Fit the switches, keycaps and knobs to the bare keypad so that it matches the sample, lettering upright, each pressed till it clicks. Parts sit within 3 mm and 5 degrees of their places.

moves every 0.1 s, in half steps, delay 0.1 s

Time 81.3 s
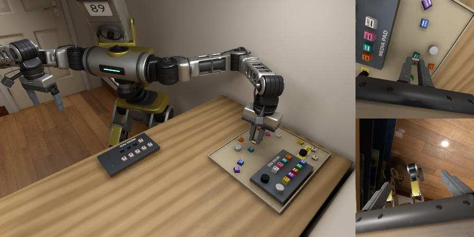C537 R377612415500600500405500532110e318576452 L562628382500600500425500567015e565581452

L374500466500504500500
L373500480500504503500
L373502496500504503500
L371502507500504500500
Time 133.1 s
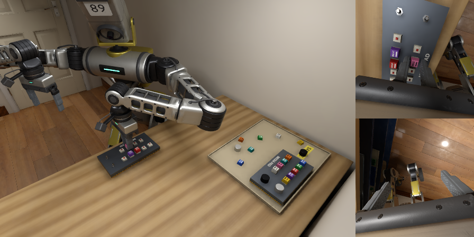C537 R377612415500600500405500532110e318576452 L455636388500600500435500576024e526594378

L520476499500504500500
L544488497500512500500
L579496495500522500500
L607500495500530500500
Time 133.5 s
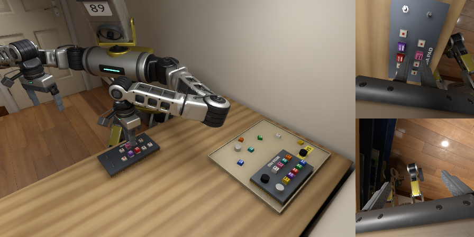C537 R377612415500600500405500532110e318576452 L462632387499600500440500580024e536592385

L623500495500534500500
L630500494500536497500
L631500496500536497500
L631502496500536500500
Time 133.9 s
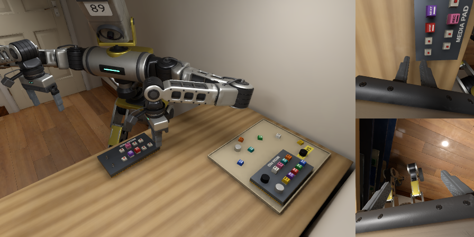C537 R377612415500600500405500532110e318576452 L490632386500600500463500593024e559587413

L631500493500536500500e545472644
L631500496499536498500e523486626
L631500502500538500500
L630500507500538500500
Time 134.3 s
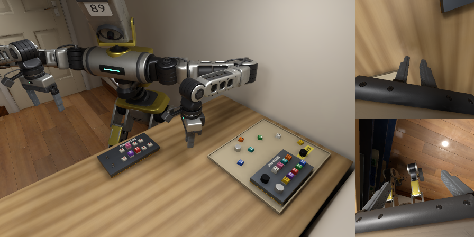C537 R377612415500600500405500532110e318576452 L519632385499600500489500599024e566583443

L629500516500536497500
L627500523500536497500
L627500528499538498500e488502567
L626502534499538498500e487508557
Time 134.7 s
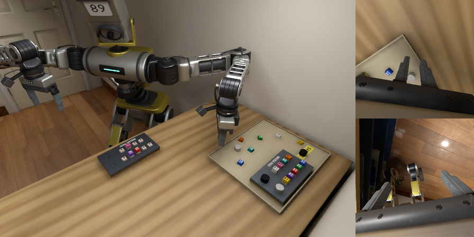C537 R377612415500600500405500532110e318576452 L547632389499600500517500599024e564581461

L626502537502536499500e489502543
L627500535502536499500e492500528
L627500535500538497500e496504514
L624500535499536498500e500506503
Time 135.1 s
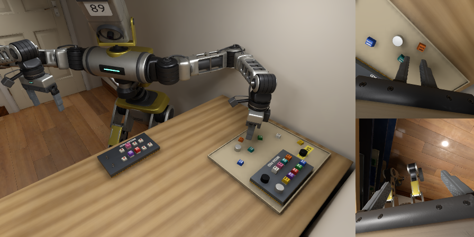C537 R377612415500600500405500532110e318576452 L576632398499600500543500590024e562582469

L615502533500534500500
L602502527502530499500
L571508517500522497500
L538514508500512497500
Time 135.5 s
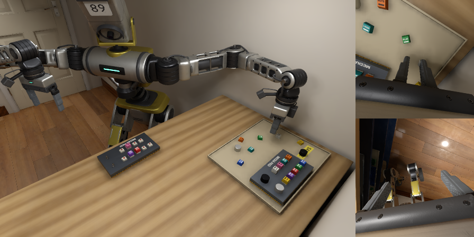C537 R377612415500600500405500532110e318576452 L601633405499600500564501577024e563582466

L514518501
L503520497
L500512497500502500500
hold
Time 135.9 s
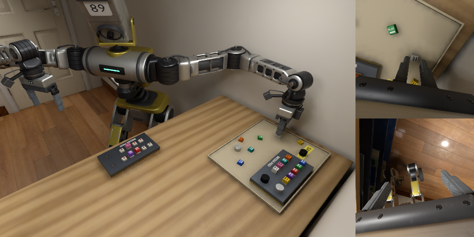C537 R377612415500600500405500532110e318576452 L603636406500600500566500575024e563583466

hold
L500504500
L500510500499502498500
L500514500
